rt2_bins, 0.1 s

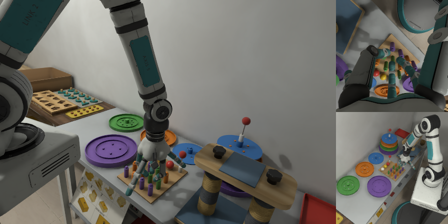R 331 -244 102, 0 0 -100, 47 88 0, 23, tips 0 -20 146, 113 -37 129, 11 16 146, -11 16 146, -113 -37 129. Base. Camera -172 -459 583, 86 31 -40, 37 -92 9

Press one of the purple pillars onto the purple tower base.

0 128 128 127 128 128 128 212 128 128 128 128 128 128 128 128 128 128 128 128 128 128 128 128 128 128
